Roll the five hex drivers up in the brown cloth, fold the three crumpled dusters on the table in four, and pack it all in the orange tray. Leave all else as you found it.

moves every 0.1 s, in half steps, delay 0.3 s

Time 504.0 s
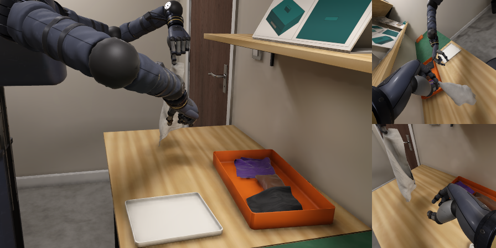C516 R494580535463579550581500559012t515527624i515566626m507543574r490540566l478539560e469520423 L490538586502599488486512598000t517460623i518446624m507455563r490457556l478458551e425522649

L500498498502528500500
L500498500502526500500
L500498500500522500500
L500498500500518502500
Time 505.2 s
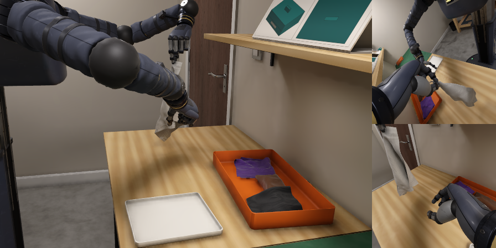C516 R494580535463579550581500559012t515527624i515566626m507543574r490540566l478539560e469520423 L490537586497599490527511596000t517460623i518446624m507455563r490457556l478458551e435521641

hold
hold
hold
hold
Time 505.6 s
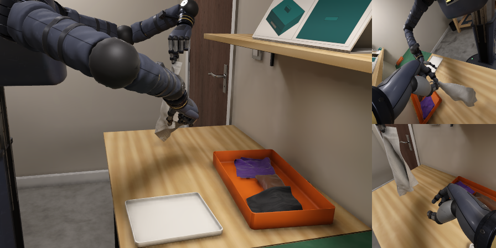C516 R494580535463579550581500559012t515527624i515566626m507543574r490540566l478539560e469520423 L490537586497599490527511596000t517460623i518446624m507455563r490457556l478458551e435521641

hold
hold
hold
hold
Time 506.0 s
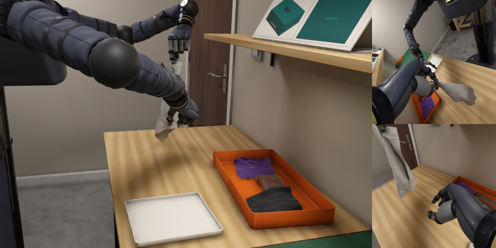C516 R494580535463579550581500559012t515527624i515566626m507543574r490540566l478539560e469520423 L490538586497599490527511596000t517460623i518446624m507455563r490457556l478458551e435521641

hold
hold
hold
hold
